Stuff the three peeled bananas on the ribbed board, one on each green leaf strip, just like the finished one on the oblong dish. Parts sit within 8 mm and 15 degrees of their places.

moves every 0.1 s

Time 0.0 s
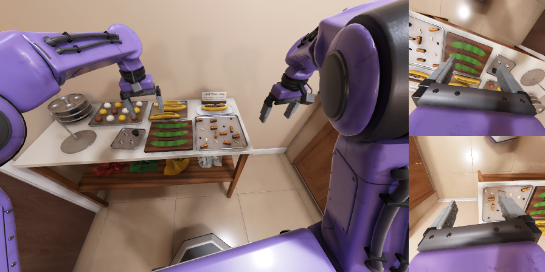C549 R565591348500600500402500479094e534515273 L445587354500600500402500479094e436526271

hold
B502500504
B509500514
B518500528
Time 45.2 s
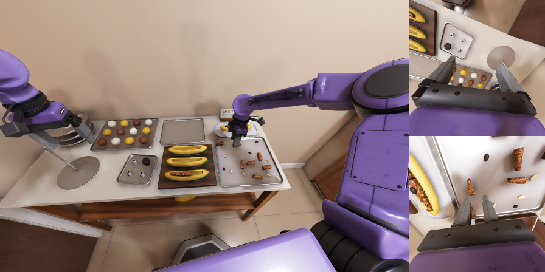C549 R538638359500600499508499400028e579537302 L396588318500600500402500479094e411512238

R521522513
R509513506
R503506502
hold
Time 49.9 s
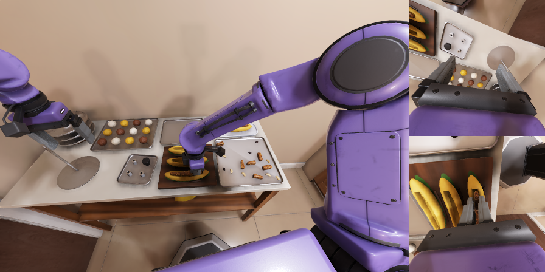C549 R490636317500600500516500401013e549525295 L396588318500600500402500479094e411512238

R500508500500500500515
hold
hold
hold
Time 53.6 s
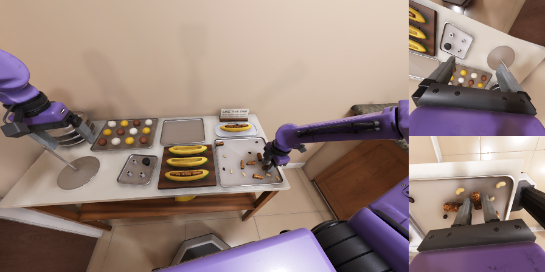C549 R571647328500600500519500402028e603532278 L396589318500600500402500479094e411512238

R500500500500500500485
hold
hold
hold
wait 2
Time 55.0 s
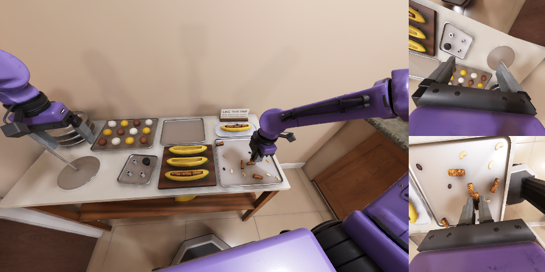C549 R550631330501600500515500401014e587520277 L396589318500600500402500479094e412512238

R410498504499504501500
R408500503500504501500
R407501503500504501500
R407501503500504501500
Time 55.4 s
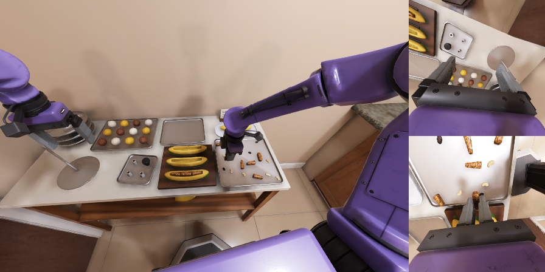C549 R522631331502600500511500401014e566518287 L396588318500600500402500479094e411512238

R407501503500504501500
R408501503500505502500
R412501503
R418500503500504502500
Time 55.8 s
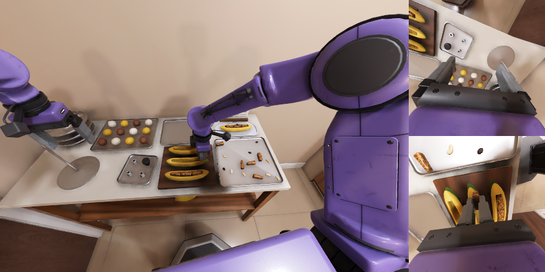C549 R494631333501600500506500400014e546522292 L396589318500600500402500479094e411512238

R435500502500503501500
R453500502
R473500502
hold
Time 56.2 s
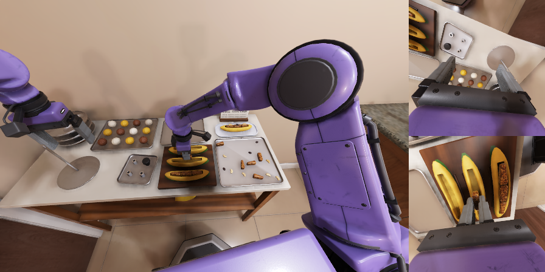C549 R479631333501600500504500400014e535527294 L396589318500600500402500479094e412512238

hold
hold
hold
R500501499500500501500
R501504498
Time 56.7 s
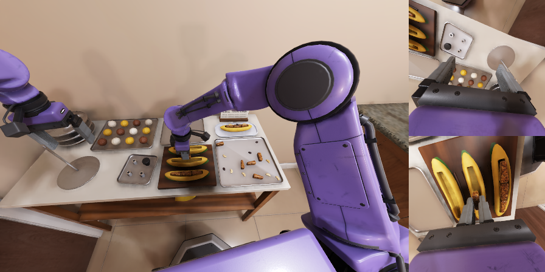C549 R478632333500600500504500400014e534528294 L396589318500600500402500479094e411512238

R501509498
R501514499
R500517500
R500516500
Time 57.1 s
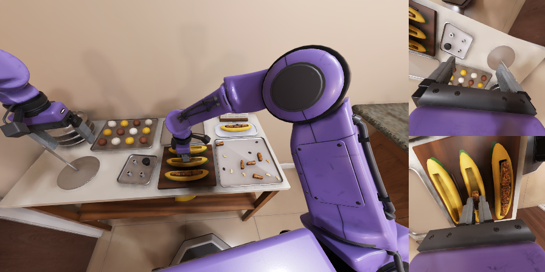C549 R478636333500600500504500400014e533529295 L396589318500600500402500479094e411512238

R500511500
R500506499501500500515
hold
hold
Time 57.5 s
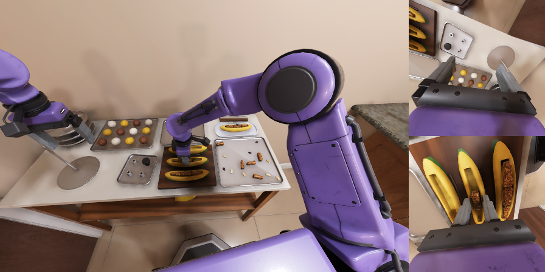C549 R478638333500600500504500400029e532530295 L396588318500600500402500479094e411512238

R500500500
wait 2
R500493500
R500487500
R501485501
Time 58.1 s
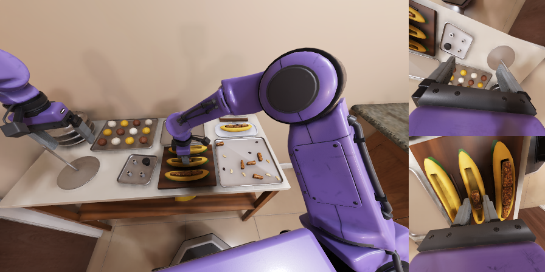C549 R478637333500600501504501400029e532529295 L396589318500600500402500479094e411512238

R502489501
R510494507500498500500
R519498514499497500500
R534499526500494500500
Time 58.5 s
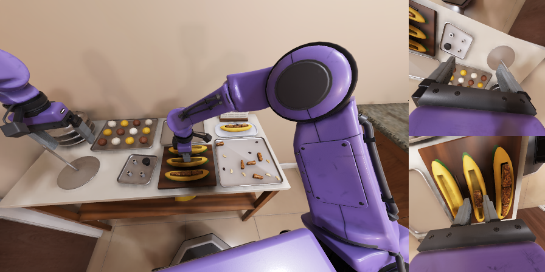C549 R480634335500600500505500400029e535528295 L396589318500600500402500479094e411512238

R547500536500492500500
R558500544500490500500
R564501547500489500500
R566504548500488500500
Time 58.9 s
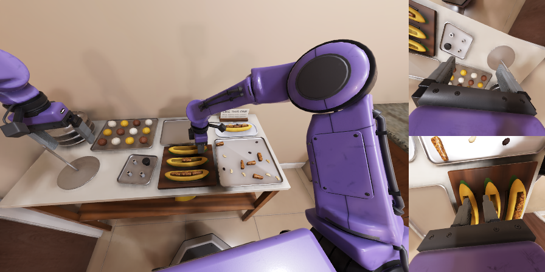C549 R496634346499600500515500401029e547530300 L396588318500600500402500479094e411512238

R564509548500488500500
R556517541500490499500e536523520
R545524534500492499500e526524518
R530525522500495499500
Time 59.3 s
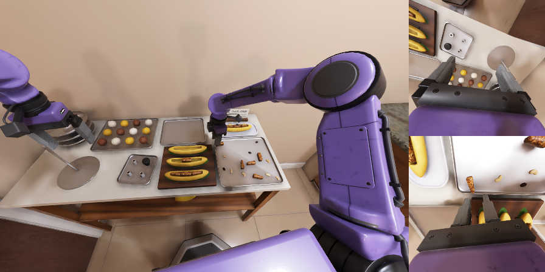C549 R515638360499600499527500404029e559536306 L396589318500600500402500479094e411512238

R517521512
R507512505
hold
hold
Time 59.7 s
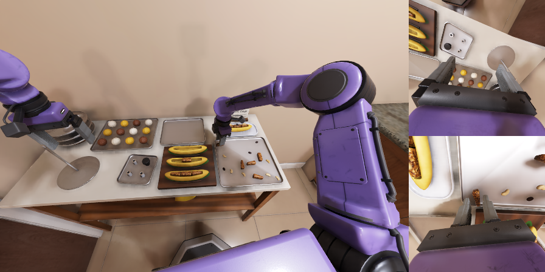C549 R519643363500600499529499404029e561540308 L396589318500600500402500479094e411512238

hold
R499501499501499500500
R498503499
R498506499
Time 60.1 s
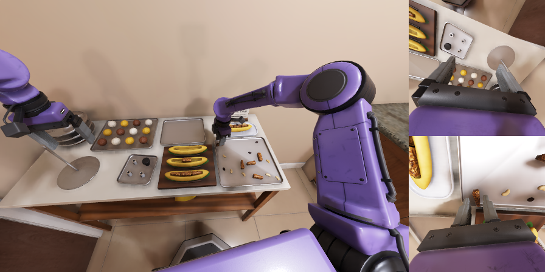C549 R519644363500600500530500405029e561540308 L396589318500600500402500479094e411512238

R499509500
R500510500
R500510500
hold
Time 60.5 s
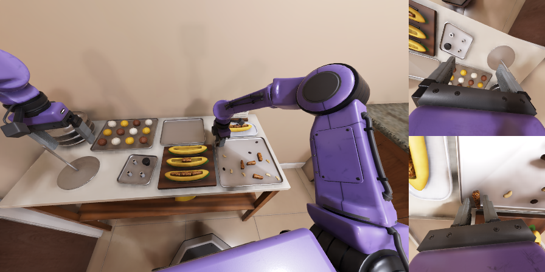C549 R519647363500600500530500405029e560541309 L396589318500600500402500479094e411512238

R500504500
hold
hold
hold
R500500500500500500483
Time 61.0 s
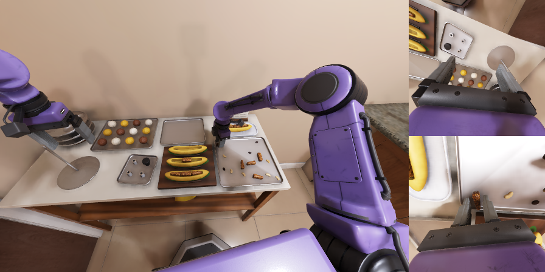C549 R519647363500600500530500405029e560542310 L396589318500600500402500479094e411512238

hold
hold
hold
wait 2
R500491499
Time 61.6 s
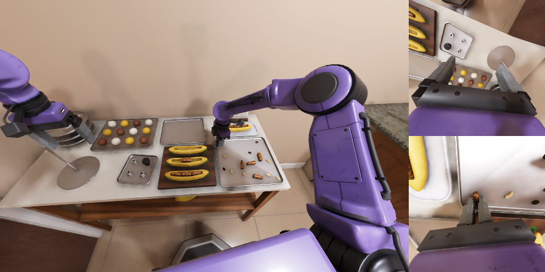C549 R519647363500600500530500405013e560542310 L396589318500600500402500479094e411512238

R500481499
R496466497
R490457493500502500500
R476457485500505500500
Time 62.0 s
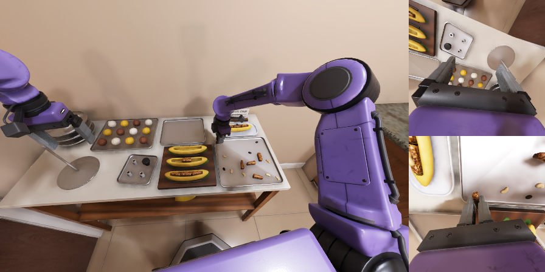C549 R518639362500600500529500404013e560537307 L396589318500600500402500479094e411512238

R460465476500508500500
R444478467500511500500
R433489460500514500500
R428496456499515500500
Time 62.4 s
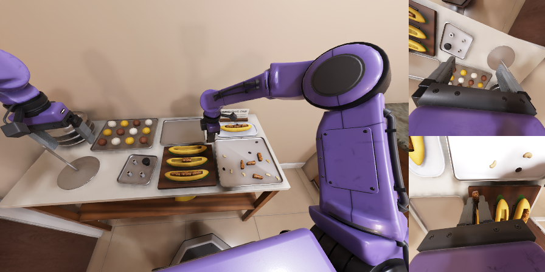C549 R503630354500600501519501402013e552530301 L396589318500600500402500479094e411512238

R426500454499516500500
R427500455499515500500
R430500457500515500500
R440500463500512500500
